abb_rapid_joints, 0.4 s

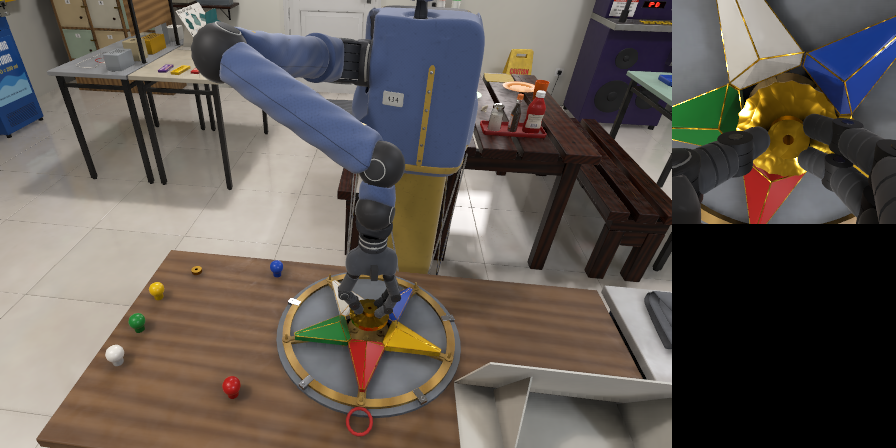R joints 107 18 -115 99 -68 12 63, 762 -5 96, 1 1 -100, -29 96 0, 25, tips 0 -23 177, 15 25 178, -15 23 178. Torso joints 636. Base. Camera 1482 83 830, -80 -19 -57, -24 97 1
MoveAbsJ [106.6,18.2,-115.0,99.3,-67.8,11.9,62.9], vmax, fine, tool0;
g_MoveTo 24.8;
Set_thumb [0.0,-23.4,176.5];
Set_index [15.2,24.8,177.9];
Set_middle [-15.2,22.9,177.9];
Set_torso [636.4];
Set_base [0.0,0.0,0.0];

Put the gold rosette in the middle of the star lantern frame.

MoveAbsJ [105.8,18.2,-115.2,99.1,-67.5,11.1,62.8], vmax, fine, tool0;
g_MoveTo 9.6;
Set_thumb [0.0,-10.5,171.7];
Set_index [15.2,13.6,174.7];
Set_middle [-15.2,12.8,174.9];
Set_base [-0.1,-0.1,0.0];
